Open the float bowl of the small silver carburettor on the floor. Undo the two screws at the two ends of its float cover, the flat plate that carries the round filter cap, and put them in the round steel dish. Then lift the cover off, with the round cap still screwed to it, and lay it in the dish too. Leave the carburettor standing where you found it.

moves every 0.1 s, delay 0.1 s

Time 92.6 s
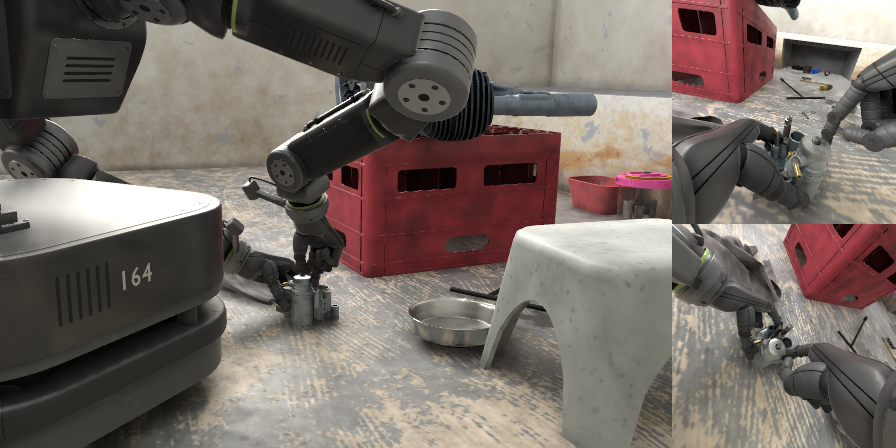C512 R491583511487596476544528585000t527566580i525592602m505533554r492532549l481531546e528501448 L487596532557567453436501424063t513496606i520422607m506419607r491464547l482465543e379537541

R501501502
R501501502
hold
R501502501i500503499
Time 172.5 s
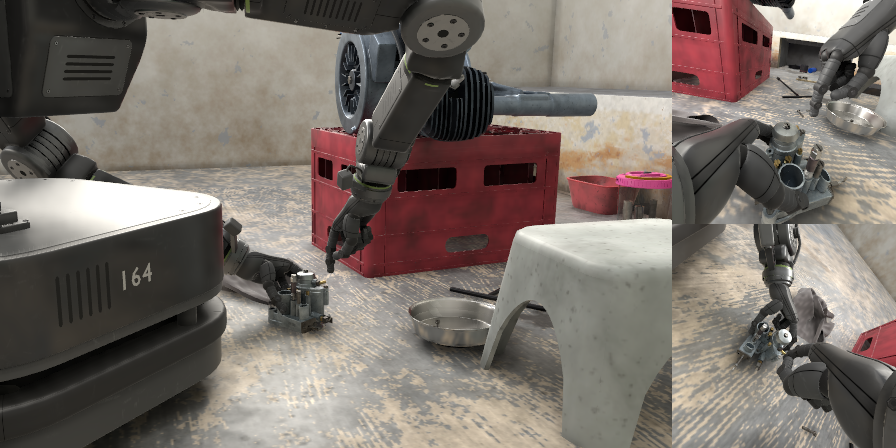C512 R510579520517596478441528576000t528565579i524592602m505533554r492531549l481532546e531484457 L486596529556567451434500425064t512497605i520420605m506419605r491465547l482465543e379536541

hold
R499501500
hold
hold
R500502500 Lt503466495m499522497r500499500
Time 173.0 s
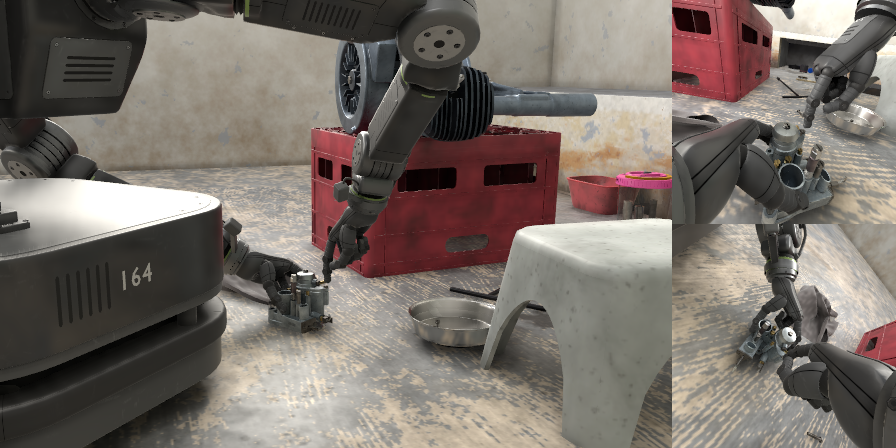C512 R509582520517596478441528576000t528565579i524592602m505533554r492531549l481532546e531486459 L486596529556567451434500425064t512497605i520420605m506419605r491465547l482465543e379536541

R500504500
R500506500
R500505500
hold
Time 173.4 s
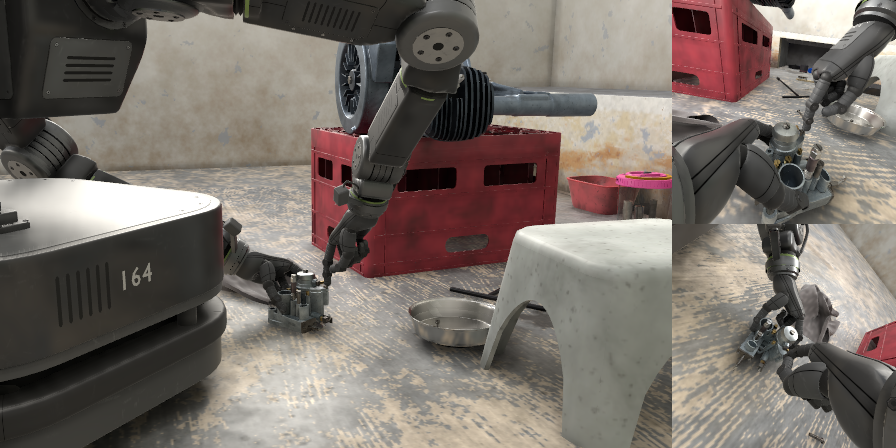C512 R509584520517596478441528576000t528565579i524592602m505533554r492531549l481532546e530487460 L486596529556567451434500425064t512497605i519420605m505419605r491464547l482465543e379536541

hold
hold
R499502499
R499501500
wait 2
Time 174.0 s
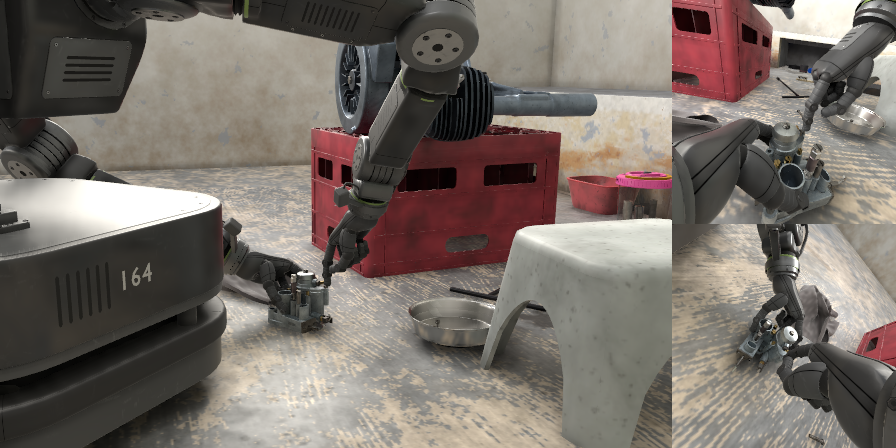C512 R509584521516596479441527576000t528565579i524591602m505533554r492531549l481532546e530487459 L486596529556567451434501425064t512497605i519420605m505419605r491464547l482465543e379536541

hold
R499502500i501502499
hold
Ri501503499
Ri501503499
hold
Ri501504499
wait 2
R499501500i501504499
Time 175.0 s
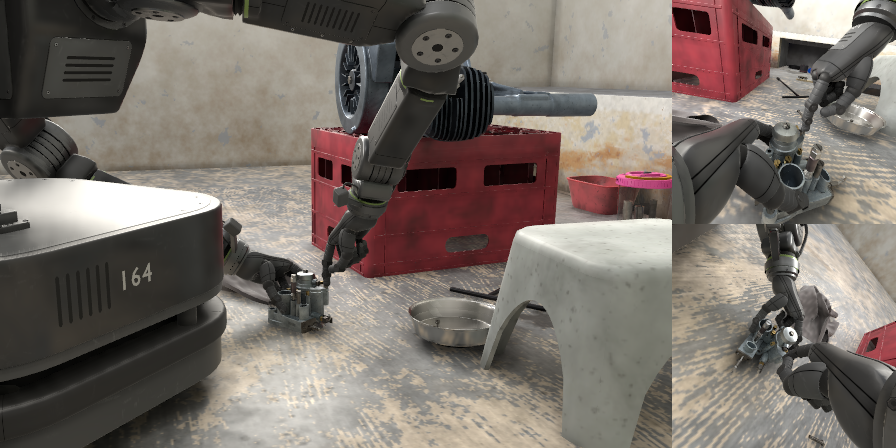C512 R508584521516596479441527576000t528565579i524592602m505533554r492531549l481532546e530487460 L486596529556567451434501425064t512497605i519420605m505419605r491464547l482465543e379536541

hold
Ri500505498
Ri500502499
hold
Ri500503498
hold
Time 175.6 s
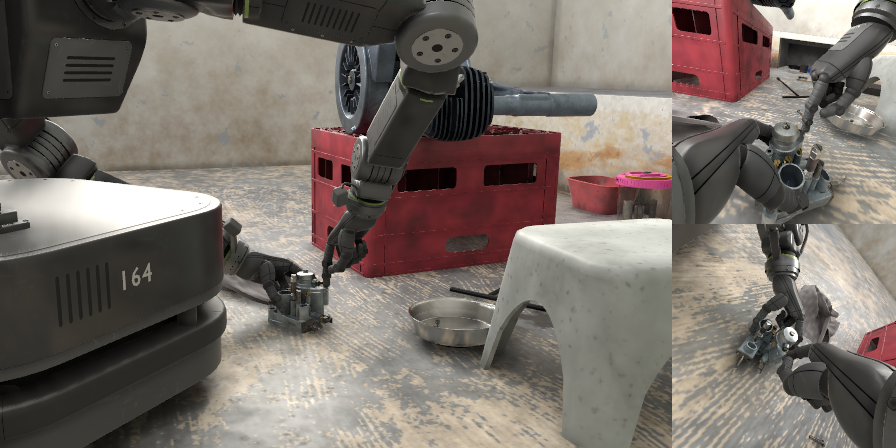C512 R508584521517596478441527576000t528565579i524591603m505533554r492531549l481532546e530487460 L486596529556567451434501425064t512497605i519420605m505419605r491464547l482465543e379536541

R500501500i500505497
R500502500
hold
Ri501505498
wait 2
R502501503500491499500
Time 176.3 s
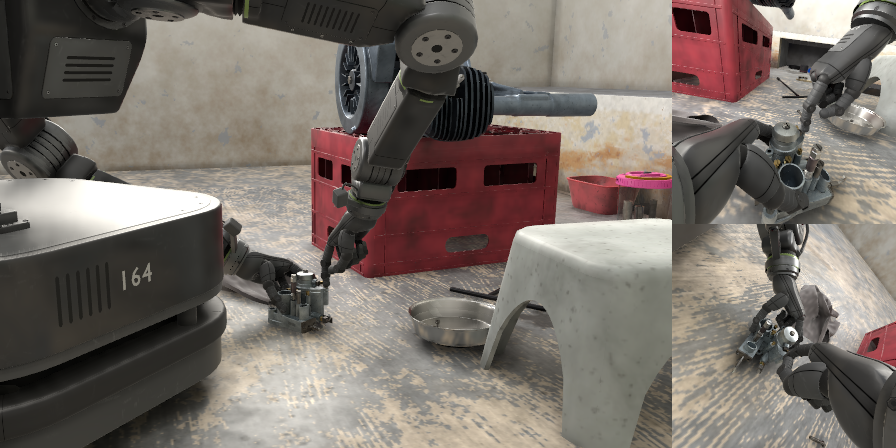C512 R508584521516596479441527576000t528565579i524591602m505533554r492531549l481532546e530487460 L486596529556567451434501425064t512497605i519420605m505419605r491464547l482465543e379536541

R505502506500481499500
R506502510500473499500
R506502511499471499500i500506499
R504502512499470499500
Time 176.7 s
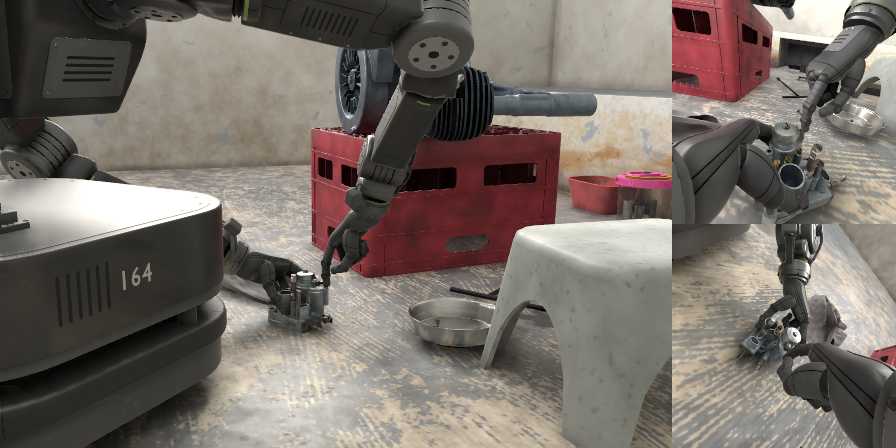C512 R510584523521596483426527562000t528565579i524592601m505533554r492531549l481532546e530489461 L486596529556567451434501425064t513497605i519420605m505419605r491464547l482465543e379536541

R503502513499469499500i501504499
R502501516499463499500e490508527 L500499500
R500501519500457498500i502502499e487508534
R498500521500453498500i503504498e484508538
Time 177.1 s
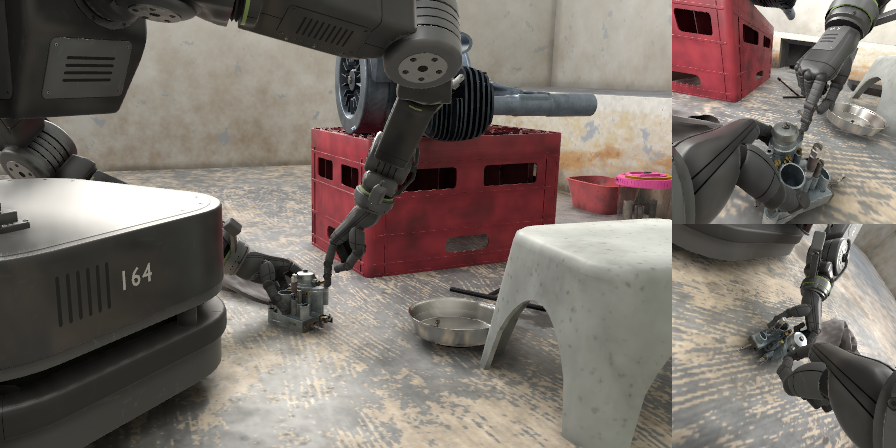C512 R512584528525596492408526530000t528565579i523592602m505533554r492531549l481532546e528492467 L486596529557567452434501424064t514497605i519420605m504420605r491464547l482465543e379537541

R495501521500451498500e482509537
R492501520500451498500e481508536
R489501519500451499500i502506497e480507534
R486501517500451499500e479505533 L500499500
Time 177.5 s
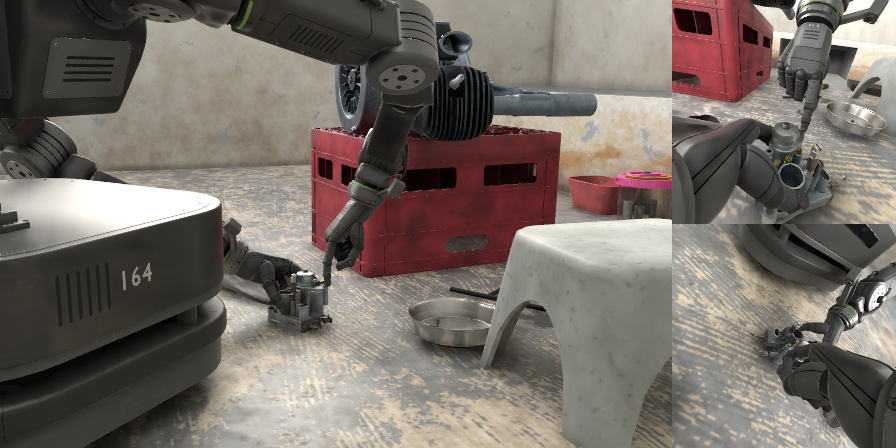C512 R510584536526596507407527476000t528565579i524591603m505533554r492531549l481532546e522495479 L486596529556567451434501425064t513497605i519420605m504420605r491464547l482465543e379537541

R484501515500451499500e479503531 Lt501466495i500513501m500522498
R482501513500451498500i501506497
R482501510500453498500
R486501507500466499500i500507497
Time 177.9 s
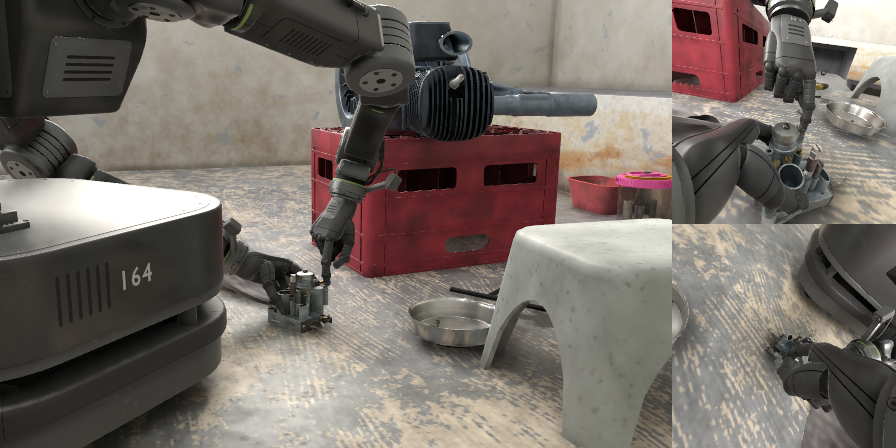C512 R505584541518596520434527429000t528565579i525591602m505533554r492531549l481532546e516496489 L486596529556567451434501425064t512497604i519420605m504420605r491464547l482465543e379536541

Ri500505498
Ri499505498
hold
hold
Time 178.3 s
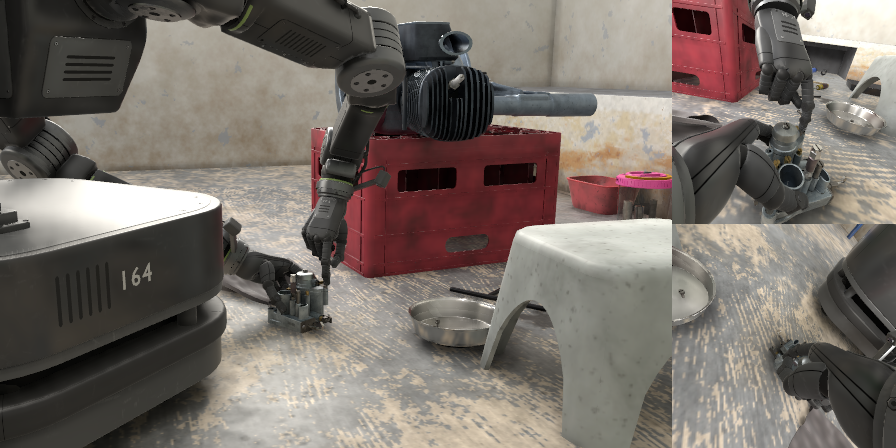C512 R502584543514596523452527416000t528565579i525593601m505533554r492531549l481532546e513496493 L486596529556567451434501425064t512497604i519420605m504419605r491464547l482465543e379536541

R503496498501508500500
R507491496501518500500i498504499
R513490491501536500500e517493481
R519492487500551499500i499499501e520494475
R520496481500562500500i500496502e524494466
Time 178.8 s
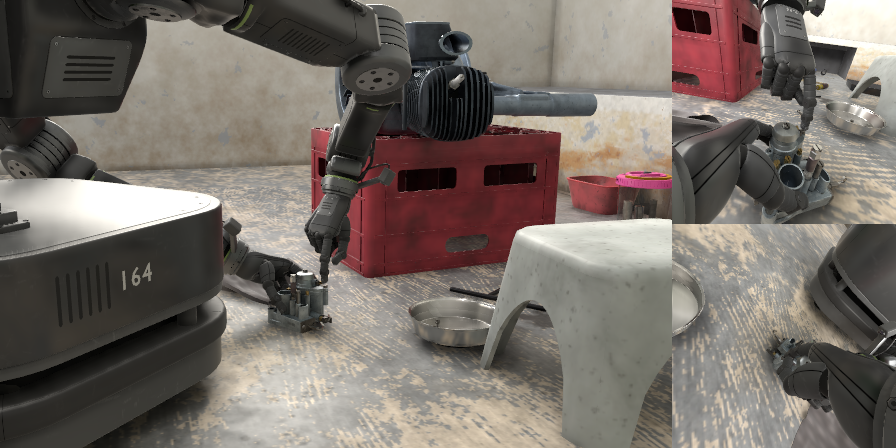C512 R504582542518596521438528427000t528565579i524597600m505533554r492531549l481532546e515495490 L486596529556567451434501425064t512497604i519420605m505419605r491464547l482465543e379536541

R518498477500566500500e525494459
R513499474501567500500e525492454
R508499472501566500500e523490452
R502499471501566501500e520487453
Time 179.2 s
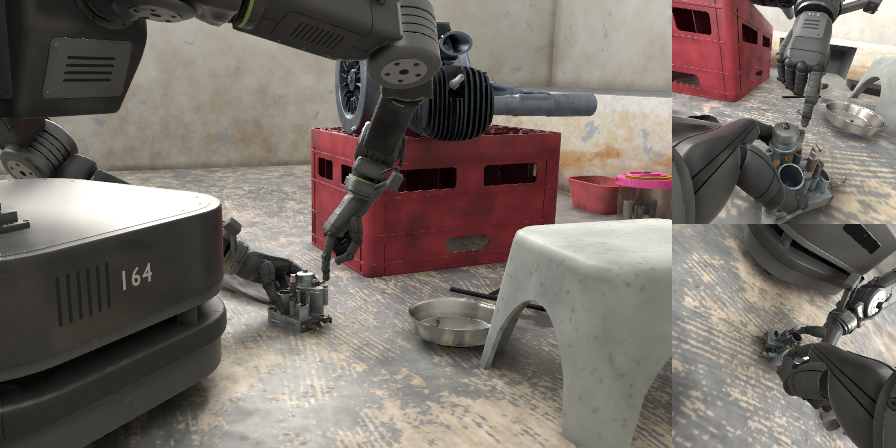C512 R511582534528596503405529488000t528565579i524593602m505533554r492531549l481532546e524492477 L486596529556567451434500425064t512497604i519420605m505420605r491464547l482465543e379536541

R497499471501566501500
R491499472500566501500
R485499474500565501500e509495461
R480499478501565501500e505510458
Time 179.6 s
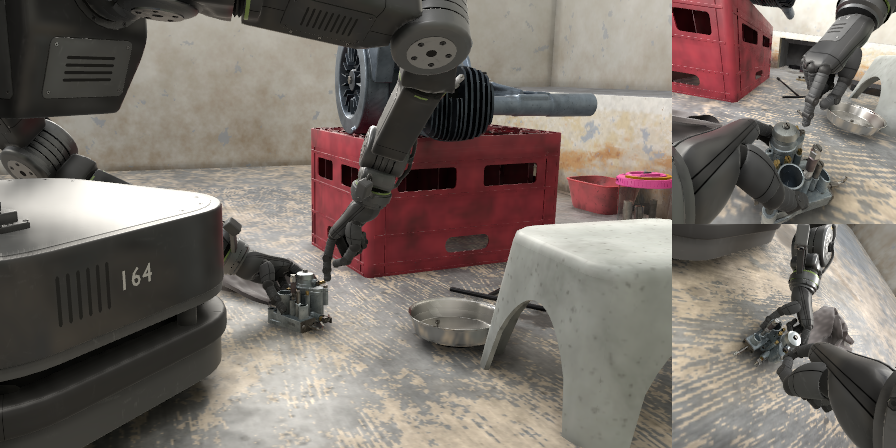C512 R510582524523596483424529558000t528565579i524593602m505533554r492531549l481532546e530487462 L486596529556567451434501425064t512497604i519420605m505420605r491464547l482465543e379536541

R476499482501566501500e501521462
R474499487501567500500
R473499493501567500500
R472500499502568499500
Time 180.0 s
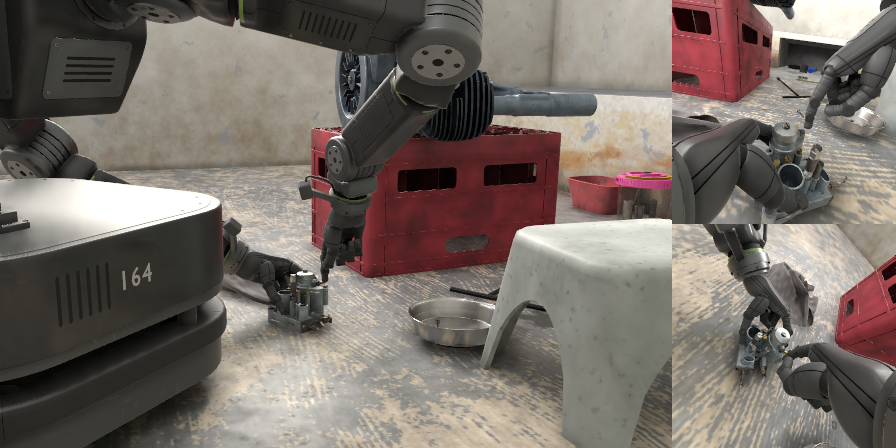C512 R502582516504596471486529595000t528565579i524593602m505533554r492531549l481532546e531492450 L486596529556567451434501425064t512497604i519420605m505420605r491464547l482465543e379536541

R473501504502565499500
R480502504502548499500e491522517
R489501503501526500500e494512513
hold
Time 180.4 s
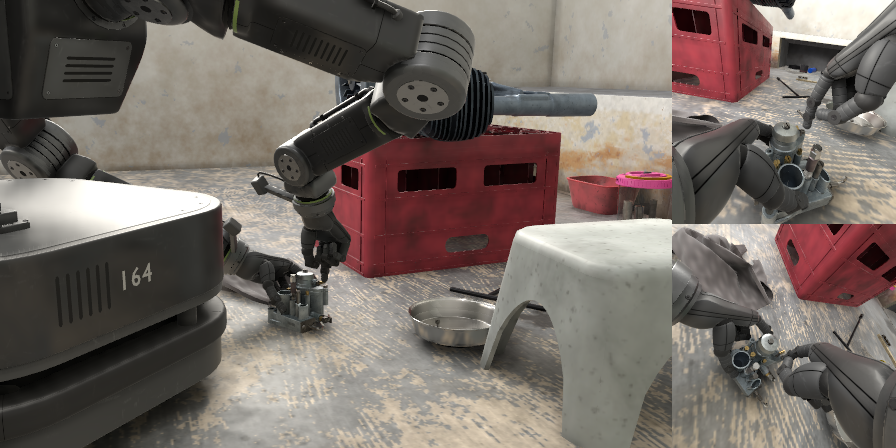C512 R493582517485596477553527580000t528565579i524593602m505533554r492531549l481532546e528501452 L486596529556567451434500425064t512497604i519420605m505420605r491464547l482465543e379536541

hold
Lt503466495
hold
R499500500
R499501500
hold
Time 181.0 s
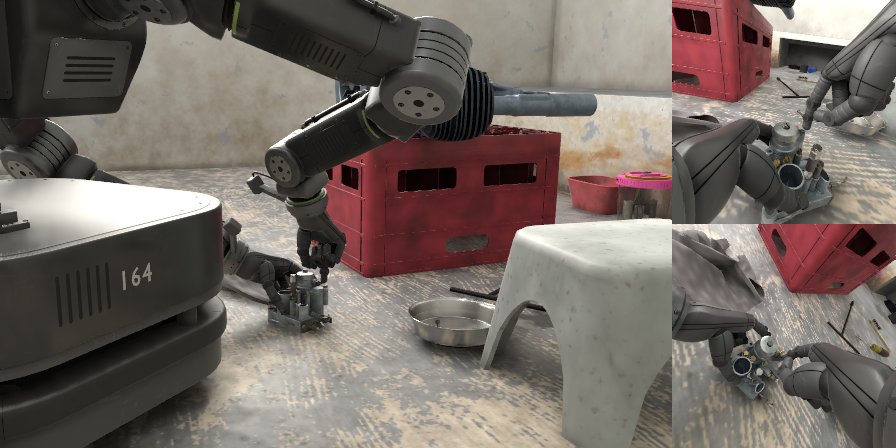C512 R492582517483596479559527576000t528565579i524593602m505533554r492531549l481532546e527502453 L486596529556567451434501425064t512497605i519420605m505420605r491464547l482465543e379536541

R499501500
hold
hold
hold
R500500500
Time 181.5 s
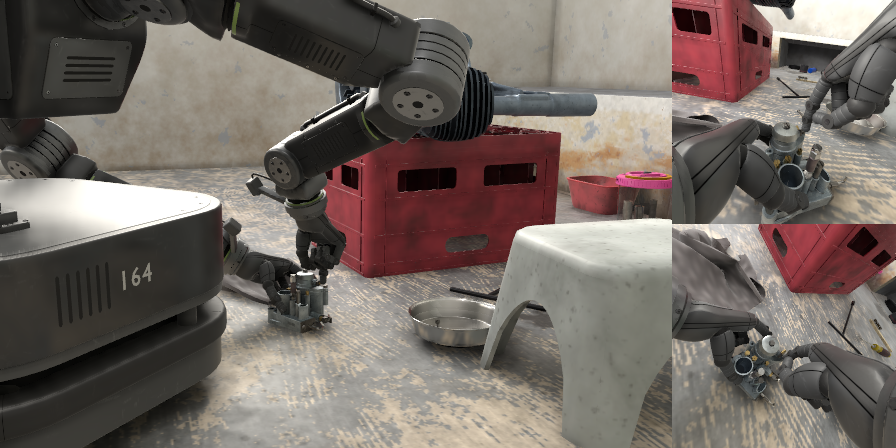C512 R491583517483596479559527576000t528565579i524593602m505533554r492531549l481532546e527502454 L486596529556567451434501425064t512497605i519420605m505420605r491464547l482465543e379536541

R500501500
R500503500
R500504500
hold
Ri501500500
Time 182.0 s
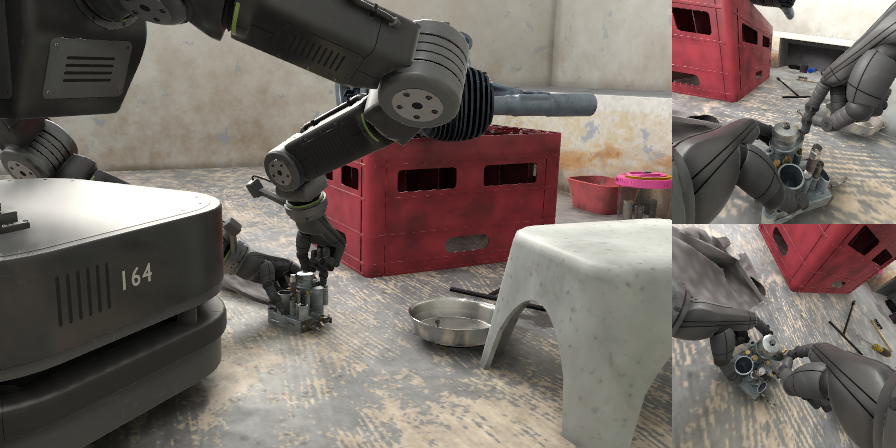C512 R491584517483596479559527576000t528565579i524593602m505533554r492531549l481532546e527503454 L486596529556567451434501425064t512497605i519420605m505420605r491464547l482465543e379536541

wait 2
Ri501501499
hold
R500501500
hold
Ri501500500
hold
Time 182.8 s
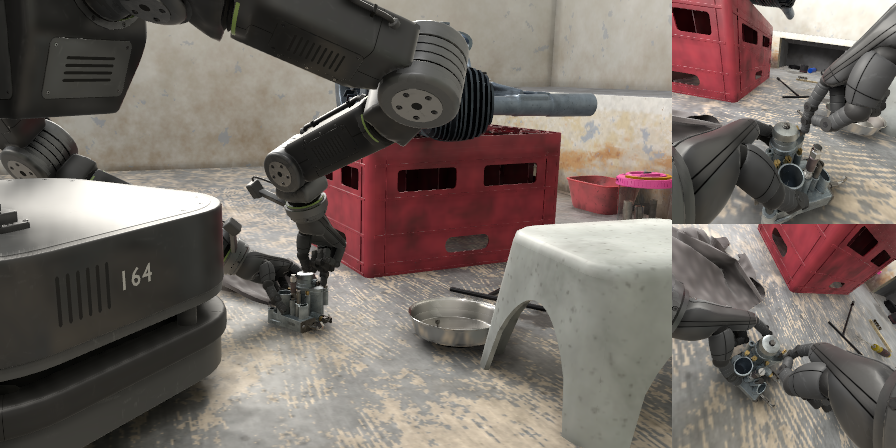C512 R492584517483596479559527576000t528565579i524591602m505533554r492531549l481532546e527503454 L486596529556567451434501425064t512497605i519420605m505420605r491464547l482465543e379536541

hold
hold
R500501500
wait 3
R500501501
hold
hold
R499501500
R499501500499500500500i501502500
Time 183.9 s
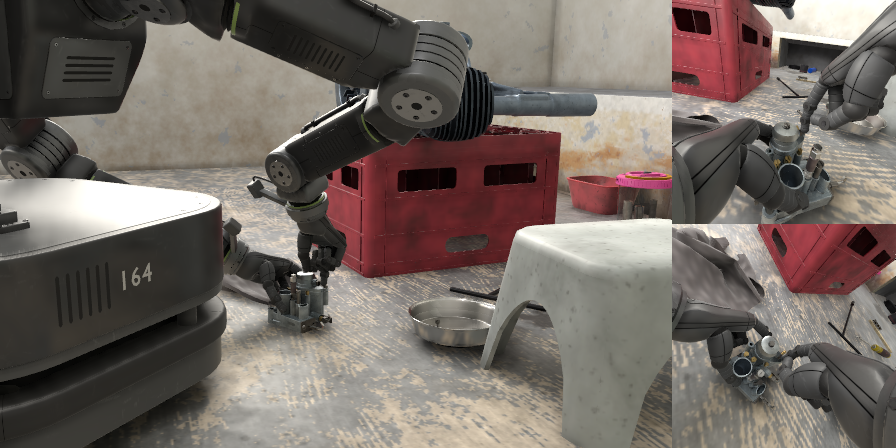C512 R492584518483596479559527576000t528565579i524591602m505533554r492531549l481532546e527503454 L486596529556567451434501425064t512497605i519420605m505420605r491464547l482465543e379536541

hold
hold
Ri501502499
R500502499i501503499
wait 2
L500499500
